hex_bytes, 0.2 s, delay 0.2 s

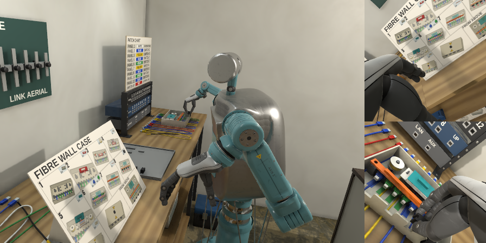R 89 496 1814, -1 100 3, -99 -2 17, 9, tips 16 34 124, 22 57 125, 4 58 126. L 48 375 549, 0 100 0, 100 0 -3, 96, tips 15 12 123, 21 -106 124, 4 -106 125. Base. Camera 574, 2 30 95, 100 -8 0

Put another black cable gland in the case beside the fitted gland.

8007FF821800800800FFF800800800800800800800800800800800800800800800000800800800800800800800800800800800800
